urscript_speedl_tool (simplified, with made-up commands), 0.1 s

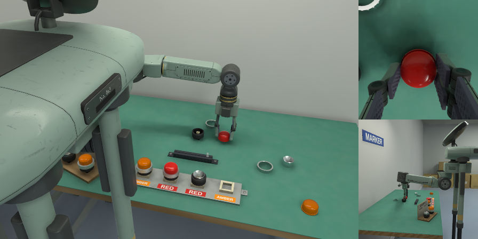R 186 679 1004, 0 100 0, 97 0 -25, 43. Base. Camera 716, 0 52 85, 100 -1 0

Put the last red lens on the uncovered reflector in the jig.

speedl(in_tool([-0.146, -0.025, -0.112, 0.00, 0.00, 0.00]), a=5)
rq_move(176)
set_base([0.000, 0.000, 0.00])
